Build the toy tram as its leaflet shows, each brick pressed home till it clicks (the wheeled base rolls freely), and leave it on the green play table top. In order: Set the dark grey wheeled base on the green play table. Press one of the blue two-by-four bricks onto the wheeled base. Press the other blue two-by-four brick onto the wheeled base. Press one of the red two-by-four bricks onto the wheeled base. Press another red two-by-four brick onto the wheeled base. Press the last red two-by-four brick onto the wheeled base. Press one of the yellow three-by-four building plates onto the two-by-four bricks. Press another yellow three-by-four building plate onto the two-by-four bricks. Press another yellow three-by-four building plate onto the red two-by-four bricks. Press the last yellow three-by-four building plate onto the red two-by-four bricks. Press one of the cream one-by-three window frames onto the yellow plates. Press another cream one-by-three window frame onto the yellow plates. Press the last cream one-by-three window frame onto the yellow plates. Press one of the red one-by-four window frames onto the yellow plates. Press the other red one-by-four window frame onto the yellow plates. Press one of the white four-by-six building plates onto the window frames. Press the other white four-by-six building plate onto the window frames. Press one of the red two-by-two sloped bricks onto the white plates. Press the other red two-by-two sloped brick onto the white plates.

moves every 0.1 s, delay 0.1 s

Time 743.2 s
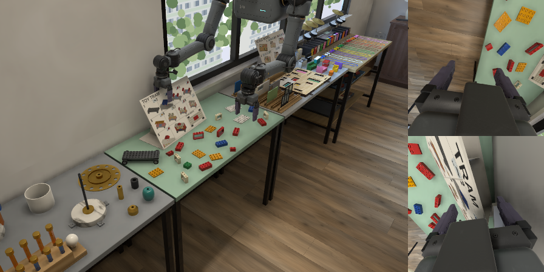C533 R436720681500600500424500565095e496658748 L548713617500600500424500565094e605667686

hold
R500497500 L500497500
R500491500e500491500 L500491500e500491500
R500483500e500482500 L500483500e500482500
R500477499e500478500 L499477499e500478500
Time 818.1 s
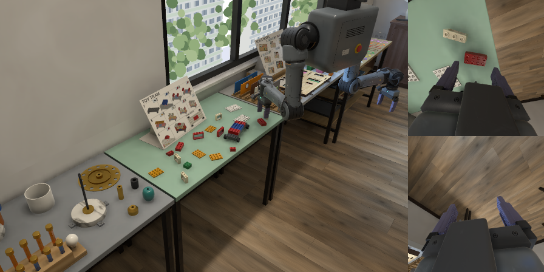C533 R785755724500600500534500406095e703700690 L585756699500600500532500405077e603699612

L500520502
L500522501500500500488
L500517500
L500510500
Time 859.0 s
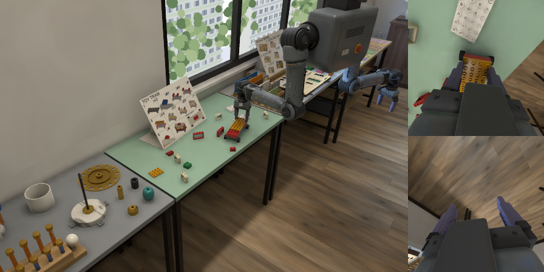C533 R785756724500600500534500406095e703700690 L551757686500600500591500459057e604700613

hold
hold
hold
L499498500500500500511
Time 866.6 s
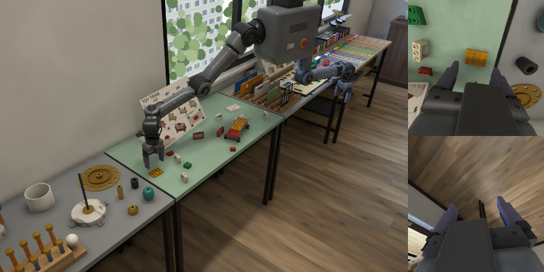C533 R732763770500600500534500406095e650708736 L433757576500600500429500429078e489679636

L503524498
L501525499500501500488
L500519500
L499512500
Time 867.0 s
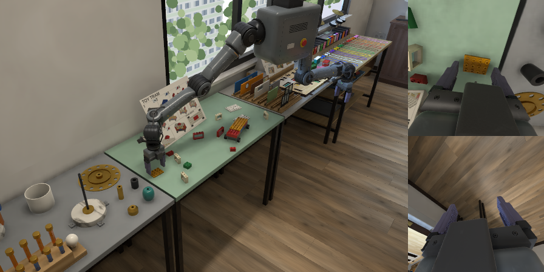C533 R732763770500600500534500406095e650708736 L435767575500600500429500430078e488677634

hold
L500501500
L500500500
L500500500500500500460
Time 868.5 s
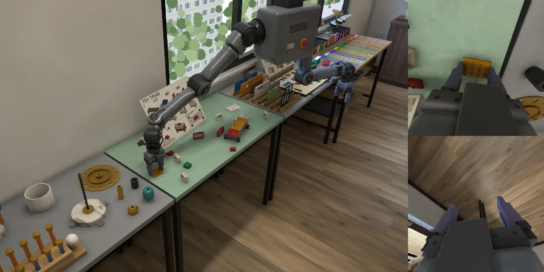C533 R732763770500600500534500406095e650708736 L434770575500600500429500430057e488676632

R500484500e500483501 L500485500e500481498
R500483500e500480501 L500482500e500479498
R500488500e500486501 L501487500e500486499
R500493500e500493500 L500493500e500494500
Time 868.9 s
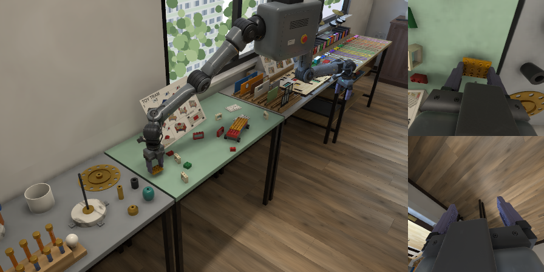C533 R731757770500600500534500406095e650702736 L434764575500600500429500430057e488670632

Le500499500
R500500500
hold
hold
L506496507500504500500
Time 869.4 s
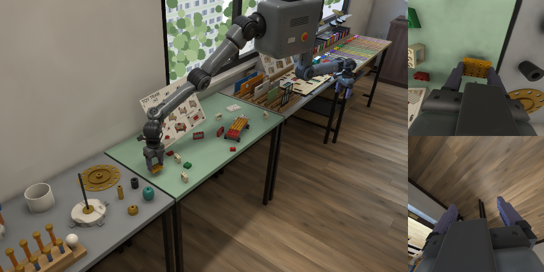C533 R731755770500600500534500406095e650700736 L434762575500600500429500430057e488669632

L513492517501509500500
L522490531501518499500
L528487538500527499500
L530488543500534500500
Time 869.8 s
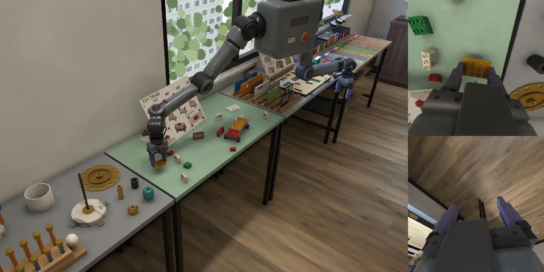C533 R731755770500600500534500406095e650700736 L440759582500600500419500441057e494679642

L531490545501538500500
L533492546501540499500
L533493546501539499500
L533494545501536499500
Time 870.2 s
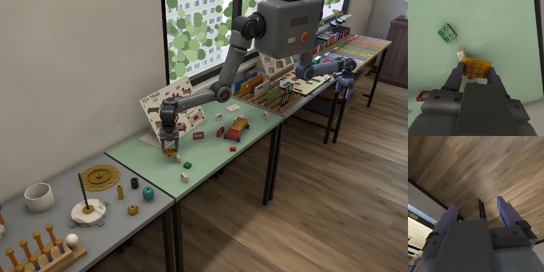C533 R732755770500600500534500406095e650700736 L453754601500600499400500493057e520695651

L530494542501531499500
L523495532501522500500
L515497521501513500500
L508499510
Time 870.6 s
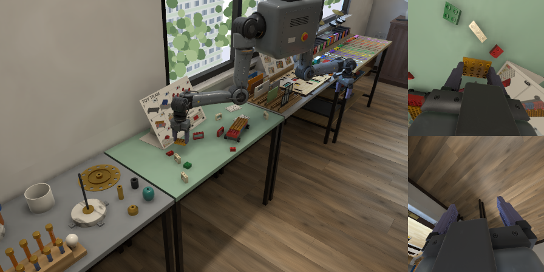C533 R732755770500600500534500406095e650700736 L465751619500600500407500537057e541699654

hold
hold
hold
hold
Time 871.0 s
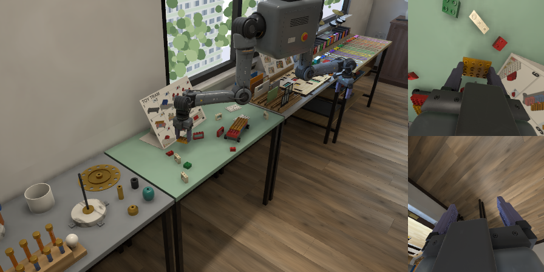C533 R731755770500600500534500406095e650700736 L467751621500600500409500541057e544699654

B499494500
L500500500500501500500 B497484500
B494472500
B492461500
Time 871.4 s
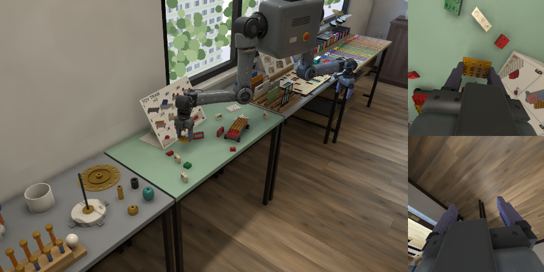C533 R735756771500600500534500406095e653700737 L470750623500600500409500542057e547699656

B491453500
B490446500
L500500501 B489441501
B489438501
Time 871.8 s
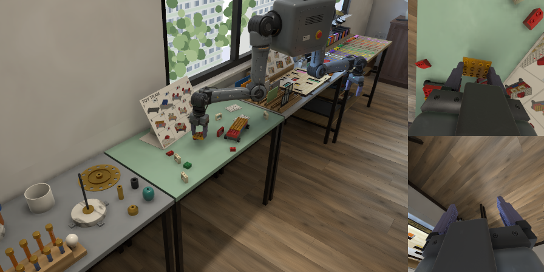C533 R756756781500600500534500406095e671700746 L491751632500600500409500542057e566699664

B489437500
B488439500
B489442500
B490448500
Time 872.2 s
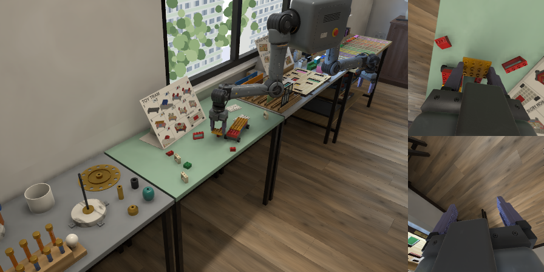C533 R782755793500600500535500406095e697700758 L517751644500600500409500542057e591699676

B492455500
B493464501
B495475501
B497486500
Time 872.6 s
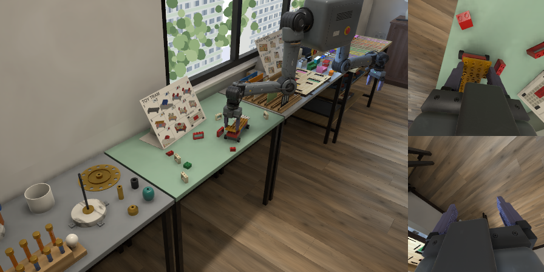C533 R799755801500600500535500406095e716700766 L535751652500600500409500542057e610699685

hold
hold
hold
hold
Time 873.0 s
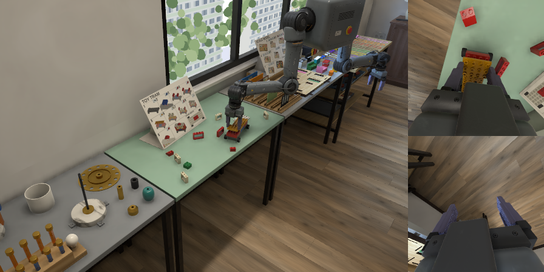C533 R800756802500600500535500406095e719700768 L536751653500600500409500542057e614699686

hold
hold
hold
L499498500
L498497501
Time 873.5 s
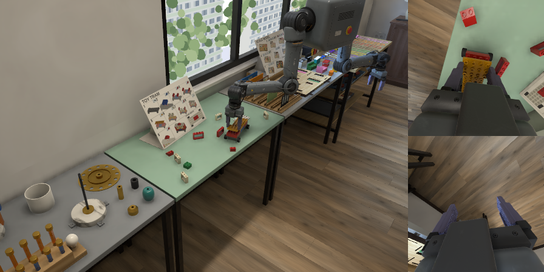C533 R801755802500600500535500406095e719700768 L536751653500600500409500542057e614699686

L498501501
L499507501
L500509501
L500509500
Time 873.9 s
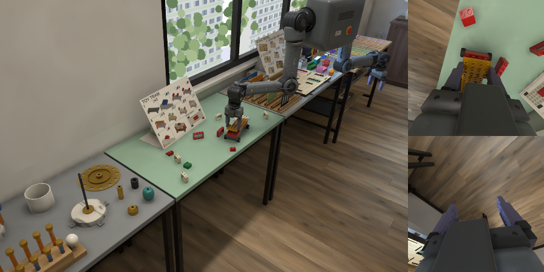C533 R801755802500600500535500406095e719700768 L536752653500600500409500542057e613699687

L500507500
L500504500
hold
L500501499
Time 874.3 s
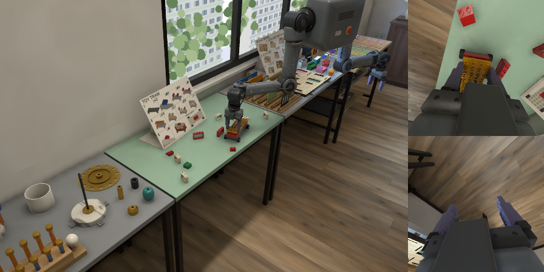C533 R801755802500600500535500406095e719700768 L536755653500600500409500542057e612700689

hold
hold
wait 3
L500500501
L501501501
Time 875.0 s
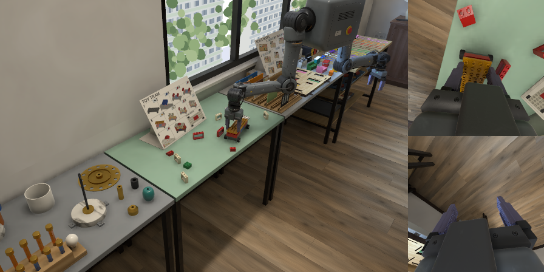C533 R801755802500600500535500406095e719700768 L536755653500600500409500542057e612700689

hold
L501501500
L500502500
L500503500
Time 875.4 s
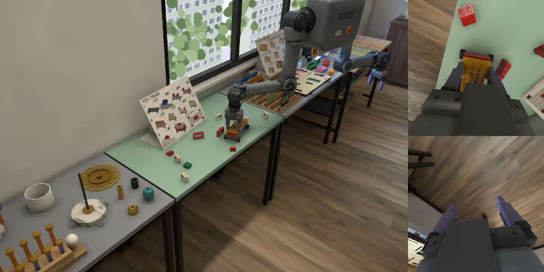C533 R801755802500600500535500406095e719700768 L536755653500600500409500542057e612700690

hold
L500502500
L501505501
L503507502
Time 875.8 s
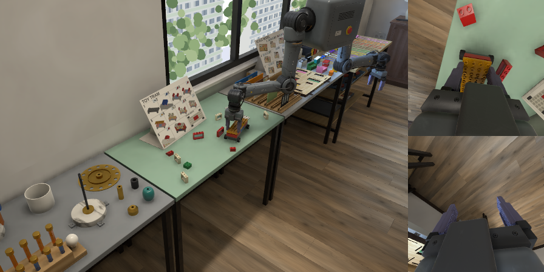C533 R801755802500600500535500406095e719700768 L536756653500600500409500542057e612700691

L505511504
L507515505
L508518505
L509521506501500498500
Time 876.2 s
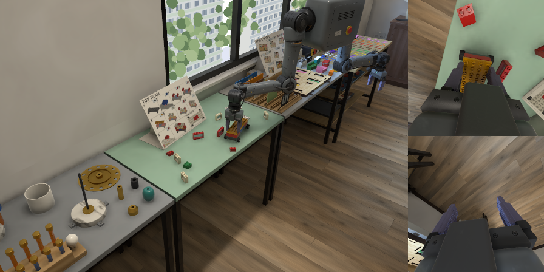C533 R800756801500600500535500406095e719700768 L536757653499600500409500542057e612700692

L509519505
hold
hold
hold
